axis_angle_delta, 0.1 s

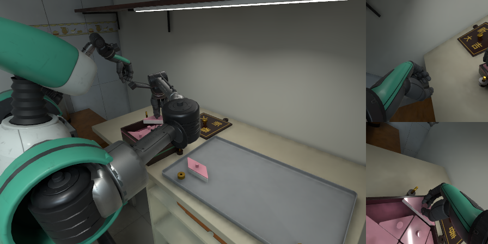R 546 214 114, -3 1 -100, 60 80 -1, 6, tips 16 35 124, 23 57 125, 6 54 125, -10 43 57, -22 41 52. L 529 430 244, 1 -1 -100, -99 -17 -1, 18, tips 15 -30 124, 21 -63 125, 4 -63 125, -12 -64 121, -28 -65 109. Base. Camera 37 -533 529, 59 66 -46, 73 -68 -3

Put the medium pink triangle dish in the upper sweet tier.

right position: 0.0 0.0 -0.6; rotation: 0.13 -0.92 -0.38 0.1; gripper: 0.0; thumb: -0.1 0.5 -0.2; index: 0.0 -0.3 -0.1; middle: 0.0 -0.2 -0.1; ring: 0.0 -0.1 0.0; little: 0.0 0.0 0.0
left position: 0.0 0.0 0.0; thumb: 0.0 0.1 0.0; index: 0.0 0.0 0.0; ring: 0.0 0.1 0.0; little: 0.0 0.0 0.0
base: 0.0 0.0 0.0
